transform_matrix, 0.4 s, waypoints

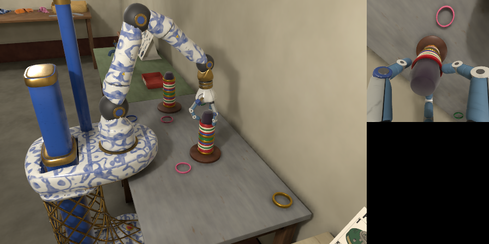R 454 -3 195, 5 -11 -99, -28 95 -12, 65, tips 0 -47 150, 31 20 134, -31 21 135. Base. Camera -9 -990 837, 29 80 -52, 95 -33 2
matrix: -0.959 -0.279 0.046 0.454 -0.282 0.953 -0.112 -0.003 -0.013 -0.121 -0.993 0.195; gripper: 0.065; thumb: 0.000 -0.047 0.150; index: 0.031 0.020 0.134; middle: -0.031 0.021 0.135
base: 0.000 0.000 0.000

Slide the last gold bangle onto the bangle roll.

matrix: -0.959 -0.279 0.047 0.453 -0.283 0.953 -0.112 -0.002 -0.014 -0.121 -0.993 0.271; gripper: 0.093; thumb: 0.000 -0.059 0.147; index: 0.045 0.026 0.146; middle: -0.045 0.026 0.147
